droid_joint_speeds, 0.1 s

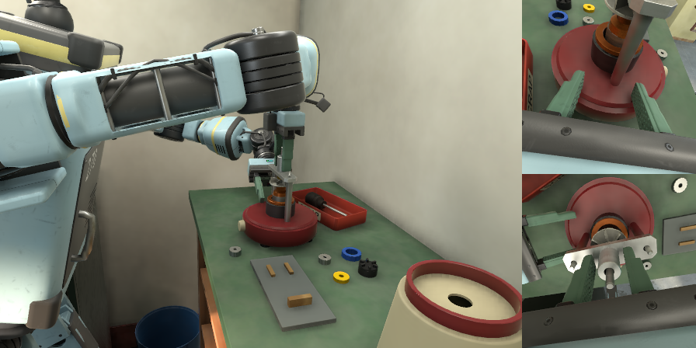R joints 116 4 -95 76 -78 89 -112, 480 38 173, 0 0 -100, 6 -100 0, 36. L joints 72 45 -69 88 -52 57 -75, 488 105 66, -7 -89 -45, -100 8 0, 59. Torso joints 489. Base. Camera 221 -726 399, 25 92 -30, 97 -25 3

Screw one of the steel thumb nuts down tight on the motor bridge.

[0.14, -0.03, 0.11, -0.11, 0.11, 0.16, -0.05, 0.68, 0.00, 0.00, 0.00, 0.00, 0.00, 0.00, 0.00, 0.46, 0.000, 0.000, 0.000, 0.00]
